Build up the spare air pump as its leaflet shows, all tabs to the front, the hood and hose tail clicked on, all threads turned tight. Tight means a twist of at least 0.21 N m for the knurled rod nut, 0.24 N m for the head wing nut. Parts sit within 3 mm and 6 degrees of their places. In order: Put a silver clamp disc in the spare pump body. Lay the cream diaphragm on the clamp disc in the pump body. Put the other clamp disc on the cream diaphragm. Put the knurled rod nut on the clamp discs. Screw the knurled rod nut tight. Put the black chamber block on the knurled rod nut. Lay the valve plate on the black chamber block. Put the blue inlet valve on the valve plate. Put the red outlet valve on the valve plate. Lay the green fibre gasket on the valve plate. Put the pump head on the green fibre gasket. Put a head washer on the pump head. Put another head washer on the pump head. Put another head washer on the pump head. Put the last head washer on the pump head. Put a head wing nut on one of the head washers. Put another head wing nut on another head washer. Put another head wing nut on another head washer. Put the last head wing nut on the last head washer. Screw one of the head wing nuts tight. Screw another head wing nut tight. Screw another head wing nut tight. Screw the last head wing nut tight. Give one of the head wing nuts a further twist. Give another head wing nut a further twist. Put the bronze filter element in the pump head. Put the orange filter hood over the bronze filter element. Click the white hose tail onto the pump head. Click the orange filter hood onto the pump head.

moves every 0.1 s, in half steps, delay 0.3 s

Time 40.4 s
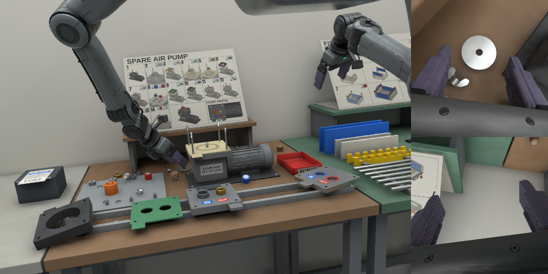C514 R607537546495579561410523463094e625529430 L473596535552574543564500423068e429480464

L503506503
L501502502
hold
hold
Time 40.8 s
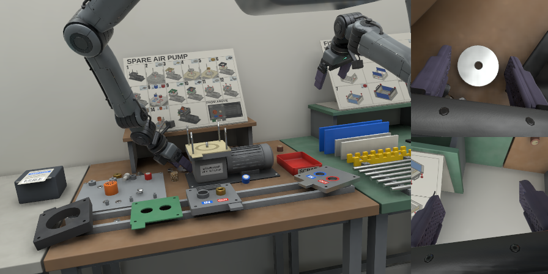C514 R607537546496579561410523463094e625529430 L477601539552574543564500423068e434485467

L501502502500500500478
hold
hold
hold
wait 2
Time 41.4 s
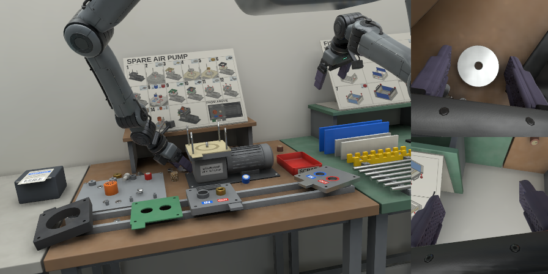C514 R607537545495579561410523463094e625529430 L477601539552574543564500423068e434485467

L500502500
L500502500501500502493
L500502500501500502504
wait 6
L496494498
L492486494
L479472484
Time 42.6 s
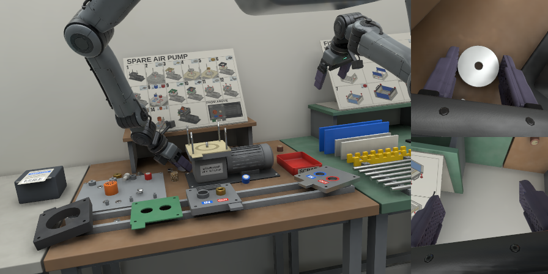C514 R607537546495579561410523463094e625529430 L477601539552574543563500423051e434485467

L468460475
L459452467
L459448464
L464438467502504499500
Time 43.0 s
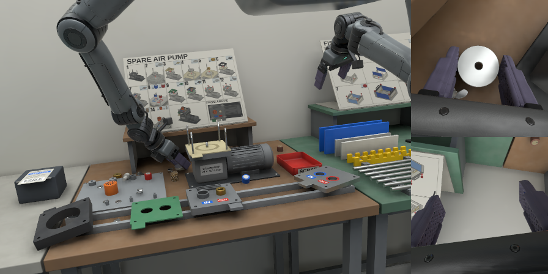C514 R608537546495579561410523463094e625530430 L474597536551574543564501423051e431482465

L475428474500506500500
L493412482500510500500e467450449
L512398487498514501500e472450455
L531396484497518500500e479448463
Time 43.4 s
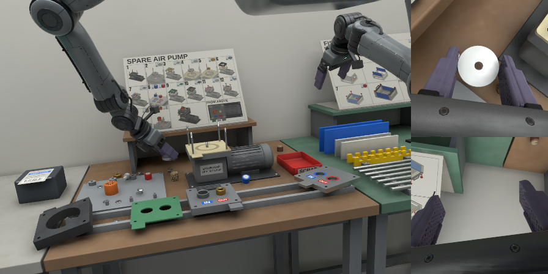C514 R607537545495579561410523463094e625529430 L466586530552574543563501422051e422471456

L547402484497520500500
L564416477498522501500
L579432469500524500500
L591462465499528498500
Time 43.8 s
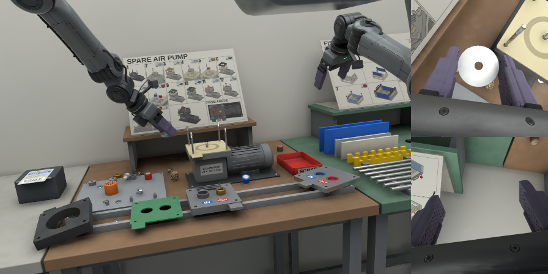C514 R607537545495579561410523463094e625530430 L468565526555575538555501417051e415460446

L595494463499530498500
L586532468500530497500
L568560471500528497500e525526563
L540570479500522497500
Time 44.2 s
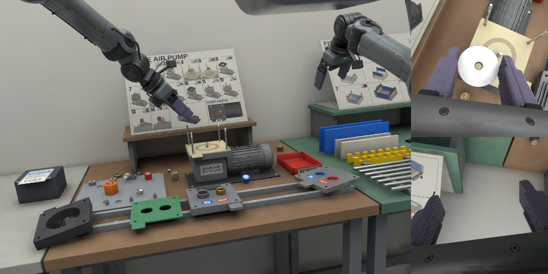C514 R607537545495579561410523463094e625529430 L487550518561575524536501407051e414454445

L517564489502514499500
L503546495500506500500
L499524498500502500500
L498510501
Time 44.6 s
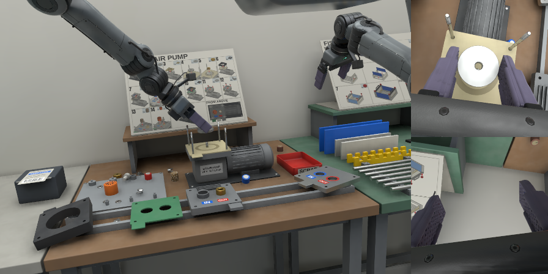C514 R608537546496579561410523463094e625529430 L500563513566574513518501402051e419460457

hold
hold
hold
L499502498
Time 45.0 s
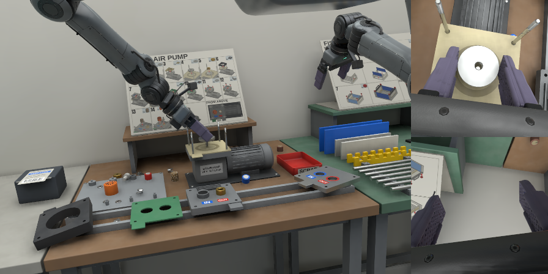C514 R607537545495579561410523463094e625529430 L500568513567574511516501401051e421463460

L499504498
L499508498
L499512498498500501500
L499518498
L500522500
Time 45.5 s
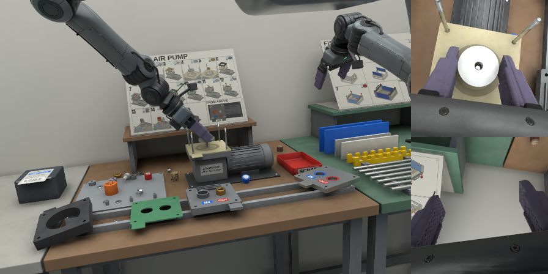C514 R607537545495579561410523463094e625529430 L500569512566574511516501401051e421464460

L500518500
L500510500
L500504500
hold
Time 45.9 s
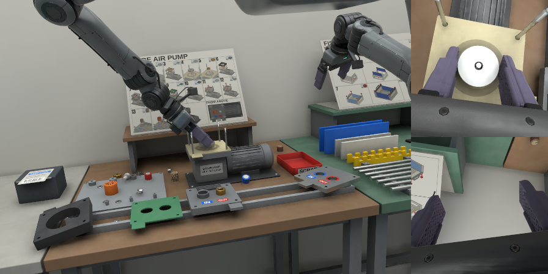C514 R607537545495579561410523463094e625529430 L500573512566574511516500401051e422466461

hold
L498500501500500500510
hold
L500500500
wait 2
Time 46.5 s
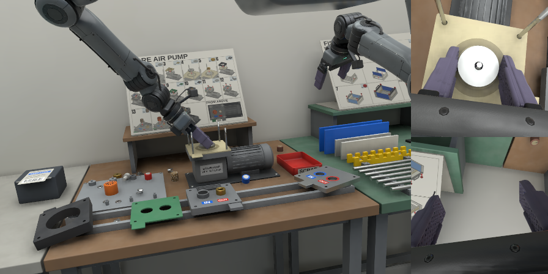C514 R607537545495579561410523463094e625529430 L500574512566574511516500401051e423466462

hold
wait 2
L500490500
L500476500
L500452503
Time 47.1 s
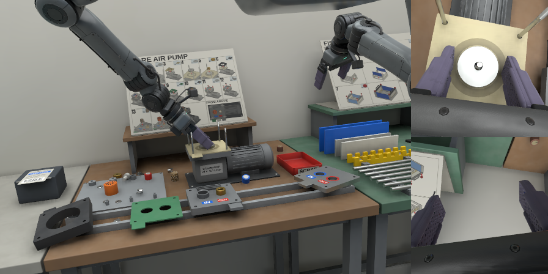C514 R607537545495579561410523463094e625529430 L500574512566574511516500401061e423466462

L497432503
L477424507497498500500
L454426511494492502500
L425440517489482509500e480452462
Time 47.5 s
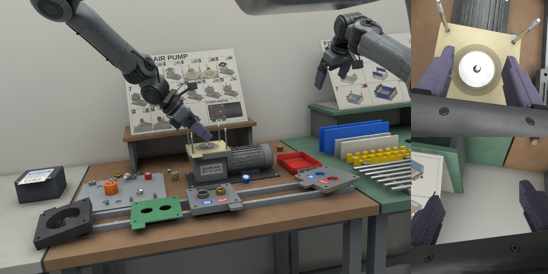C514 R607537545495579561410523463094e625529430 L500566513566574511516500401061e421463460

L401458519485474513500
L385474522480466514500
L381490520477460517500
L380502523479458518500
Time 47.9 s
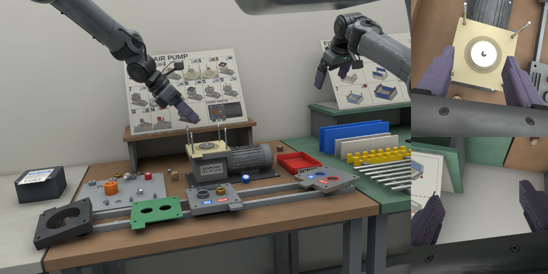C514 R607537545495579561410523463094e625529430 L490552515563577513524497403061e416454452

L379512525483458517500
L380522523485458516500
L383532521485456516500
L388542522487456516500e506506519
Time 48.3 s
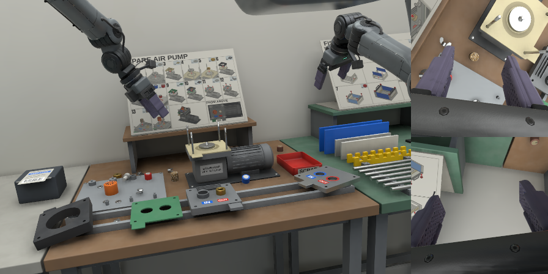C514 R607537546495579561410523463094e625529430 L460549520547587517555486418061e414449446

L392552521490456516500e508510525
L399566518493454516500e509522529
L411580516493452516500
L431594514496452517500
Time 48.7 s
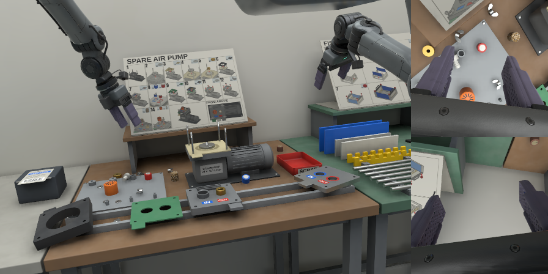C514 R607537545495579561410523463094e625529430 L434557525530593520580487442061e415450447

L451600513499456514500
L478592514499466511500
L499578517501476510500
L513554518502486506500
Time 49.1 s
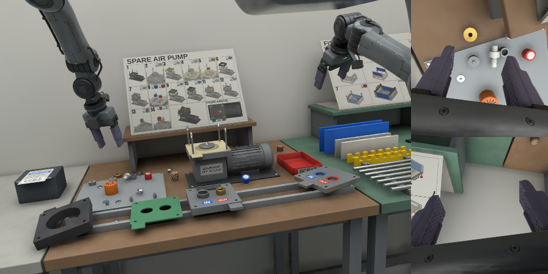C514 R607537546496579561410523463094e625529430 L416576528511597523597495475061e418458455

L516530513
L508512506
L503504503500500500500
hold
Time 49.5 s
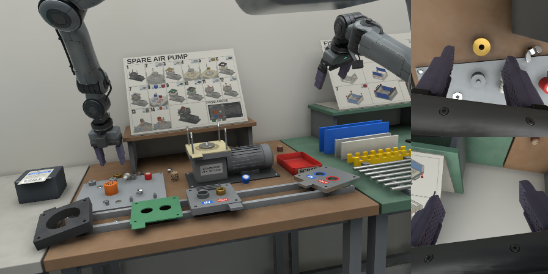C514 R608537545496579561410523463094e625529430 L416590532503597524600500491061e424469462

hold
L501516502500500500483
L501532504
L502542506
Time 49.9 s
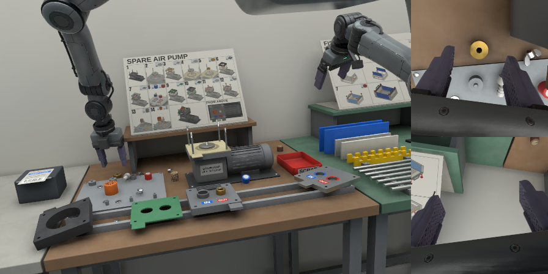C514 R607537546495579561410523463094e625529430 L417591532502597524600500491061e425470463

L502544506
L501534504501500502500
L501520502
L498508501
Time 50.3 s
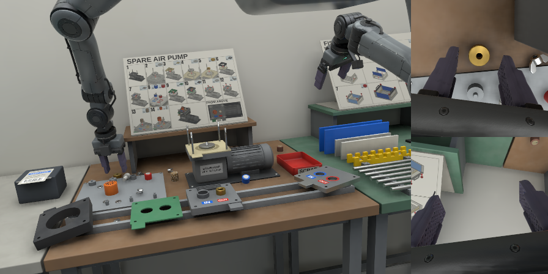C514 R607537546496579561410523463094e625529430 L417598533503597524600500491045e428474466

hold
hold
hold
L500500500500500500479
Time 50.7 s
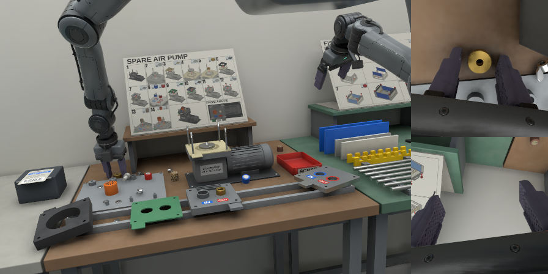C514 R607537545495579561410523463094e625529430 L417602534502597525600500491044e431479468

L500500500
hold
hold
hold
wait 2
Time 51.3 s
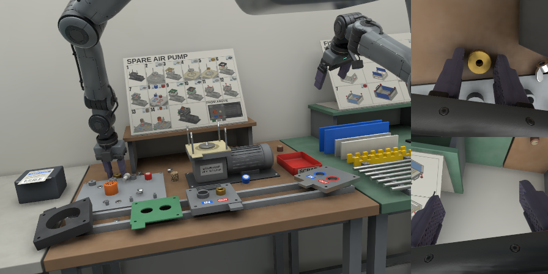C514 R607537545495579561410523463094e625529430 L417602534502597525600500491031e431479468

L500500500500500500494
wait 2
L500492500
L500482497
L499464490
L503448482
L505434475500496500500
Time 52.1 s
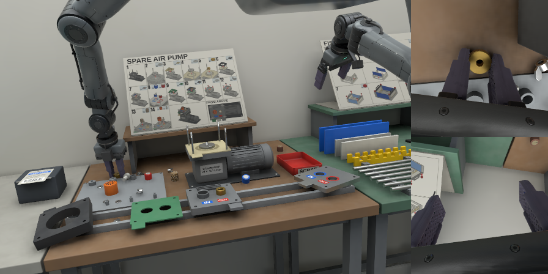C514 R608537545495579561410523463094e625529430 L417601534502597524600500491027e431478467

L511424472500492500500
L522412479499488498500e465438459
L531404487497484500500
L546406489497480500500
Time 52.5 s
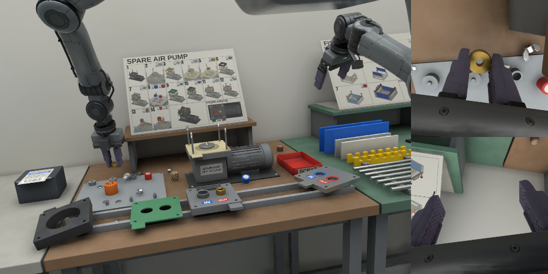C514 R607537545495579561410523463094e625529430 L418589529501597525600501493027e423469461

L561414488497480500500
L575426486499480498500
L586436484499478498500
L596448483497480500500
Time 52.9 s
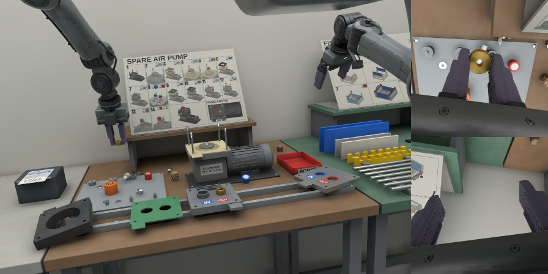C514 R607537546495579561410523463094e624530430 L426568526498597524600501506027e416457451

L601458482497480500500
L604470483500480500500e516494544
L607480480500480500500e521498556
L609490480500480500500e533502572
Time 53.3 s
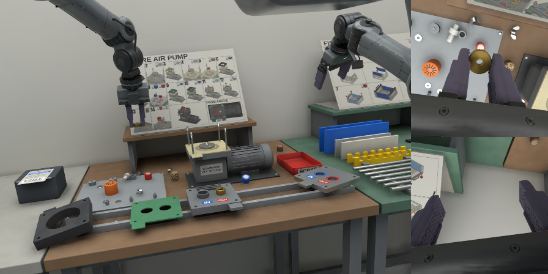C514 R607537545495579561410523463094e625530430 L446555522495597523598500522027e416453449

L609500480500478500500
L607510480500476500500
L604522480500476500500
L595538482500474500500e574534587
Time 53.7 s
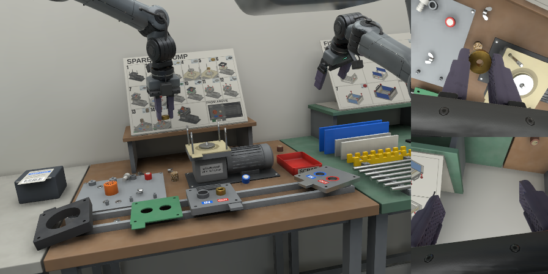C514 R607537545496579561410523463094e625529430 L470551518491597522593501536027e420452461

L584552484500472500500e583524585
L559560489502474499500e569526559
L535558494503480500500e546534532
L513542494500488500500e523528512
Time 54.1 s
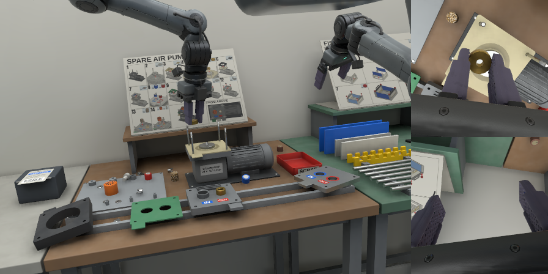C514 R607537546496579561410523463094e625530431 L489556514487597520586501551027e434458481

L504524499
L498510501
hold
hold
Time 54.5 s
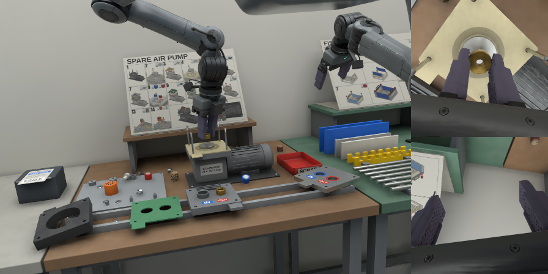C514 R608537545496579561410523463094e625529430 L498568512484597519577501564027e446464490

hold
L500504500
L500508500
L502510499
L500512500500500497500
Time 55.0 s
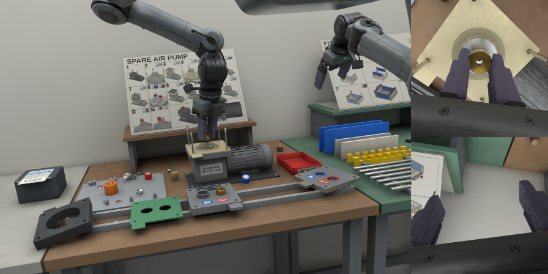C514 R607537545495579561410523463094e625529430 L498569512484597519577500564027e446465490

L500512500
L499508498500500500500
hold
hold
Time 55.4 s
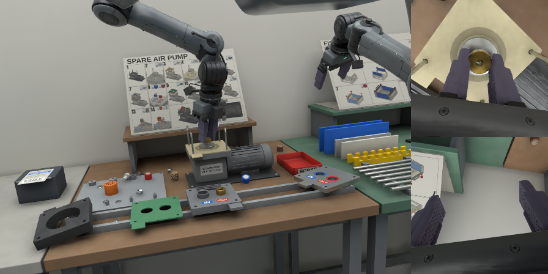C514 R608537546495579561410523463094e625529430 L498571512485597519577500564027e446467489

L500502500500522500500
L500502500500544500500
L500502500500564500500
L500502500500580500500e468474478
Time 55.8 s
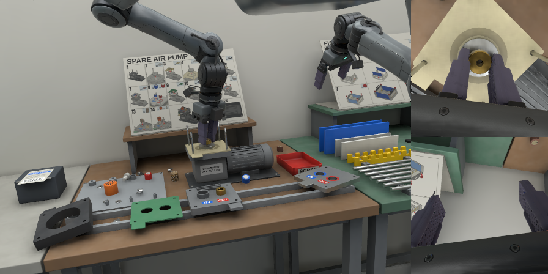C514 R607537546495579561410523463094e625529430 L498572512485597519577500564027e446467489

L500502500500586500500
L500502500500586500500
L500502500500572500500e471496469
L500502500500554500500
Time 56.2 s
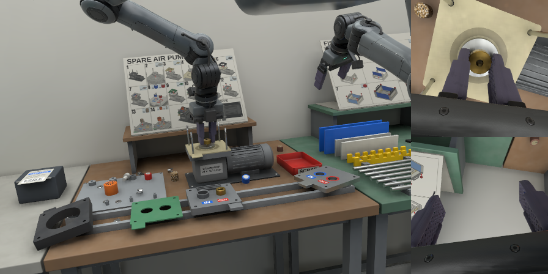C514 R607537545495579561410523463094e625529430 L498572512495597524597500523027e440463485

L500502500501530502500
L500502500500512500500
hold
hold
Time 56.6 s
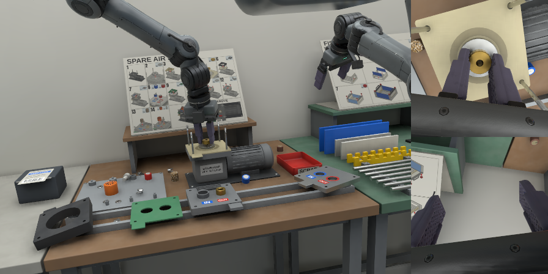C514 R607537545495579561410523463094e625530430 L498572512508597523595499470027e433461479

L500502500500500500511
hold
hold
hold
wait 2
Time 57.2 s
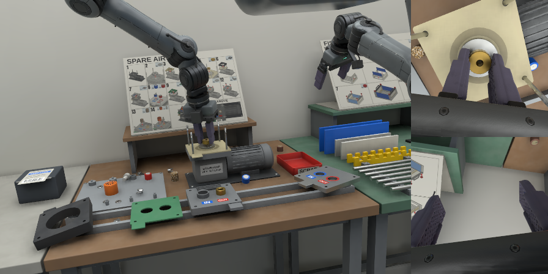C514 R607537546495579561410523463094e625529430 L498572512509597523594500465027e433460479

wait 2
L500502500484470500500
L500504500472442501500
L503504503469432503500
L501504502471436506500
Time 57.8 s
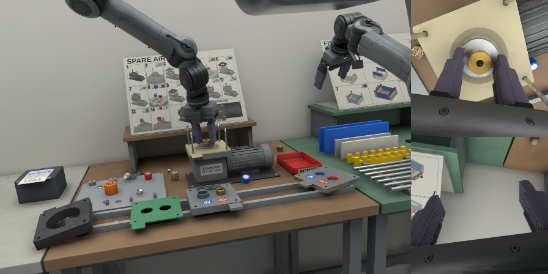C514 R607537546495579561410523463094e625530430 L498572512509597523594500465038e433460479

L506502519481460506500
L510500536
L518500537
L532500528
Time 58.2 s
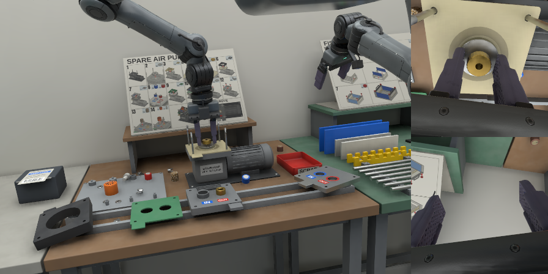C514 R607537546496579561410523463094e625529430 L498573512501600503599499511038e441463486

L546500511
L546500489
L528502471
L514502454
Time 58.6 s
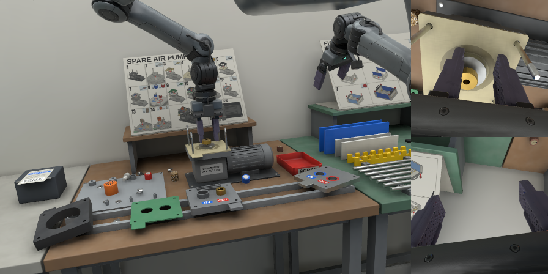C514 R607537545495579561410523463094e625529430 L500573519499600500598501517039e447464491

L504502452
L501500455
L486500462
L470500471
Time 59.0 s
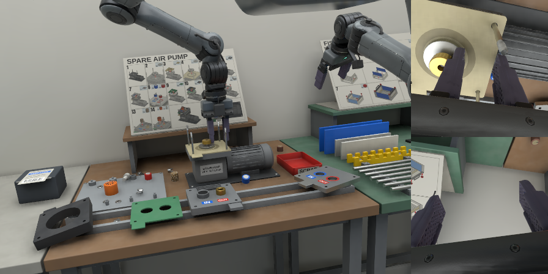C514 R608537546496579561410523463094e625529430 L509573515500600500599500517038e450466492

L457500490
L457500508e477486485
L469500532e492488497
L483500548e501492504
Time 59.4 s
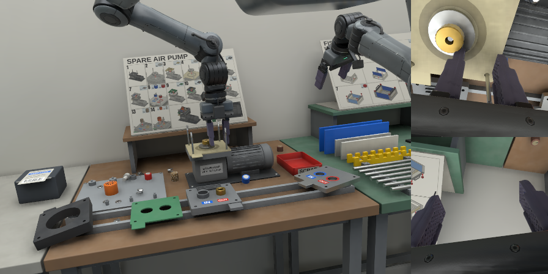C514 R608537545496579561410523463094e625529430 L508573508500600500599500517037e446466489

L495498552e512494511
L501498547
L515498540
L532498531
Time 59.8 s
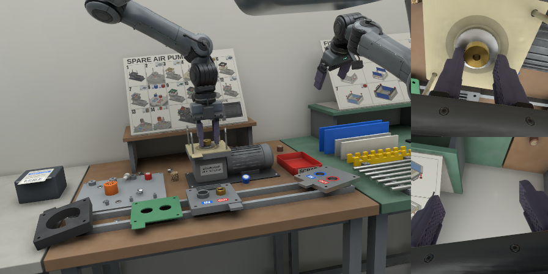C514 R607537545495579561410523463094e625530430 L500574511499600499598501517038e443465488

L547498512
L546500489
L528502471
L512502456
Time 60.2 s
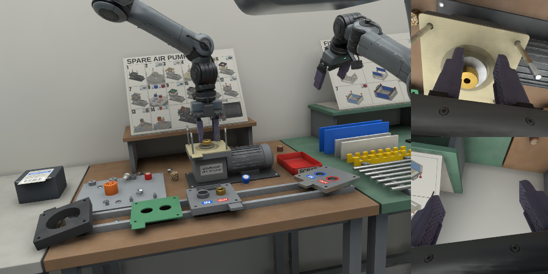C514 R607537546495579561410523463094e625529430 L501573520499600500599501517038e447464491

L504502452
L501500455
L487500461
L470502471
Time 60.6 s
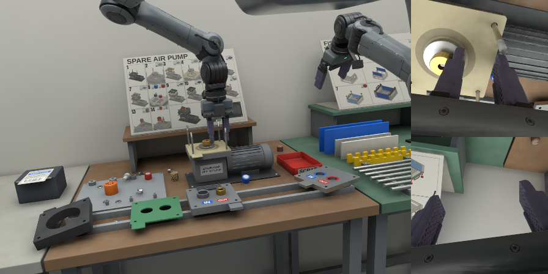C514 R608537546496579561410523463094e625529430 L509573515500600500599500517037e450466492

L456502488
L457500511
L471500546e497484503
L481498574
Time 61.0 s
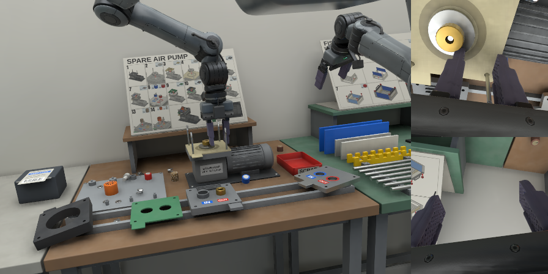C514 R608537545496579561410523463094e625529430 L507573507500600500599500517038e446466489

L481498555
L469498510
L476500465
L501500446
